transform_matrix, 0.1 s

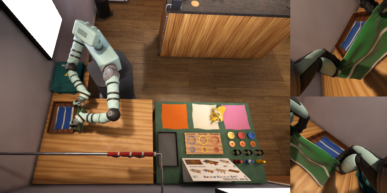R 401 196 146, 14 20 -97, 83 -55 0, 1, tips 13 36 102, 17 49 105, 3 49 104. L 490 332 145, 13 20 -97, -83 55 1, 1, tips 14 -36 102, 17 -50 105, 3 -49 104. Base. Camera 199 838 1495, -24 -28 -93, -83 56 4
right matrix: 0.535 0.833 0.139 0.401 0.808 -0.553 0.202 0.196 0.246 0.004 -0.969 0.146; gripper: 0.001; thumb: 0.013 0.036 0.102; index: 0.017 0.049 0.105; middle: 0.003 0.049 0.104
left matrix: -0.539 -0.833 0.127 0.490 -0.808 0.554 0.202 0.332 -0.239 0.007 -0.971 0.145; gripper: 0.001; thumb: 0.014 -0.036 0.102; index: 0.017 -0.050 0.105; middle: 0.003 -0.049 0.104
base: 0.000 0.000 0.000

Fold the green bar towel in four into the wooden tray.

right matrix: 0.536 0.833 0.137 0.408 0.808 -0.554 0.203 0.190 0.245 0.002 -0.969 0.134; gripper: 0.000; thumb: 0.014 0.045 0.098; index: 0.017 0.041 0.102; middle: 0.004 0.046 0.103
left matrix: -0.539 -0.833 0.128 0.497 -0.808 0.554 0.203 0.326 -0.240 0.006 -0.971 0.133; gripper: 0.000; thumb: 0.015 -0.046 0.099; index: 0.017 -0.041 0.102; middle: 0.003 -0.047 0.103
base: 0.000 0.000 -0.001
